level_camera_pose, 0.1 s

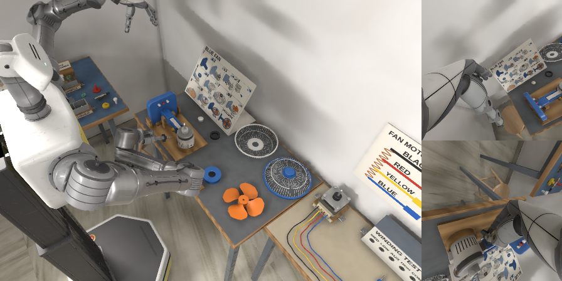R -223 1071 893, 84 36 41, -54 64 55, 0, tips 17 41 134, 18 57 135, 7 48 68, -11 47 60. L -282 645 1142, 0 100 0, -83 0 -56, 104, tips 9 10 133, 25 -112 135, 7 -113 135, -11 -113 131. Base. Camera 1959, 1 77 63, 100 -1 0
R444768473584536541446564555000t500500500i500500500m500500500r500500500 L430661535500600500417500444104t500500500i500500500m500500500r500500500 B500500500

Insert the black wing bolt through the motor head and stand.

R441769477586522546458581541000t501516494i503483493m500500501r500500501
